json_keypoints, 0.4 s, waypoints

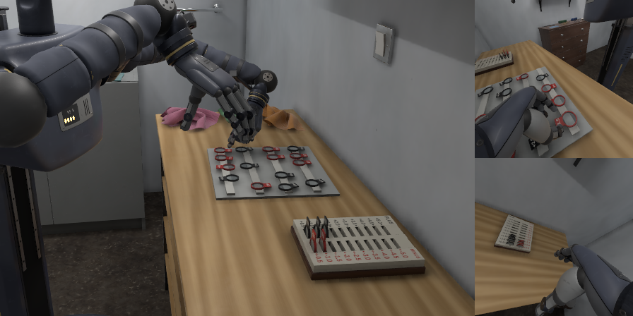R 494 -119 314, 0 0 -100, 100 0 0, 96, tips 15 -12 123, 21 106 124, 4 106 125, -13 107 122, -28 104 102. L 330 480 49, -44 -16 -88, -30 95 -2, 16, tips 15 -25 124, 16 -69 125, 7 -43 74, -10 -40 66, -22 -39 60. Base. Camera 782 -933 627, -27 88 -39, 95 30 3
{"right": {"points": [494.3, -119.3, 434.0, 436.3, -119.3, 314.0, 552.3, -119.3, 314.0], "thumb": [14.9, -12.0, 123.1], "index": [21.1, 105.6, 124.2], "middle": [4.0, 106.3, 125.3], "ring": [-12.5, 106.7, 121.6], "little": [-28.1, 104.4, 102.2]}, "left": {"points": [383.3, 498.7, 154.6, 324.6, 497.3, 48.4, 335.4, 462.6, 49.1], "thumb": [14.8, -24.9, 124.2], "index": [15.6, -69.2, 125.5], "middle": [6.7, -43.1, 74.0], "ring": [-10.1, -39.9, 65.8], "little": [-21.5, -39.2, 59.7]}, "base": [0.0, 0.0, 0.000]}

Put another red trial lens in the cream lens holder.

{"right": {"points": [494.5, -119.4, 433.9, 436.5, -119.5, 313.9, 552.5, -119.5, 313.9]}, "left": {"points": [384.6, 500.0, 130.6, 325.5, 497.9, 24.6, 336.3, 463.1, 25.5], "thumb": [14.9, -26.8, 124.3], "index": [15.1, -67.2, 125.4], "middle": [6.6, -43.2, 74.2], "ring": [-10.1, -39.8, 65.8], "little": [-21.3, -39.3, 59.8]}}
